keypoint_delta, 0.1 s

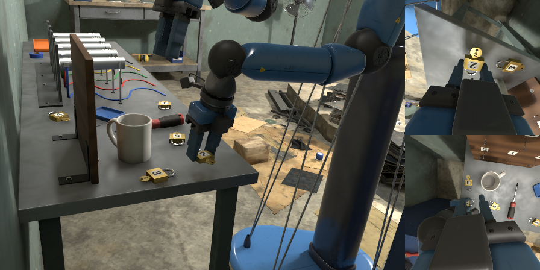R -63 150 770, -19 95 -27, -68 7 73, 31. L 23 367 761, -16 97 16, -81 -3 -59, 39. Camera 408, 3 39 92, 100 -7 0

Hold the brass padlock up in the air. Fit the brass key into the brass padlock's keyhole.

R501502506491496491490496491 L497513497512501510493497502
